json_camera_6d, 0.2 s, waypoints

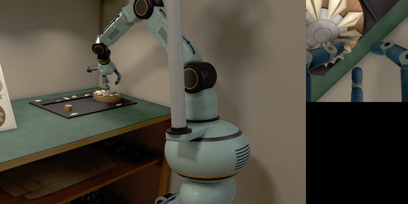R -226 -99 1982, 11 71 70, 35 -69 64, 44, tips 0 -30 147, 26 15 147, -26 15 147. Base. Camera 518, 9 -96 -25
{"arm": {"position": [-0.226, -0.099, 1.982], "rotation": [-0.930, -0.176, 0.324, 0.351, -0.687, 0.637], "gripper": 0.044, "thumb": [0.000, -0.030, 0.147], "index": [0.026, 0.015, 0.147], "middle": [-0.026, 0.015, 0.147]}, "base": [0.000, 0.000, 0.000]}

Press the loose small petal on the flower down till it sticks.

{"arm": {"position": [-0.228, -0.090, 1.985], "rotation": [-0.972, -0.143, 0.185, 0.232, -0.706, 0.669], "gripper": 0.044, "thumb": [0.000, -0.030, 0.147], "index": [0.026, 0.015, 0.147], "middle": [-0.026, 0.015, 0.147]}, "base": [0.000, 0.000, 0.000]}
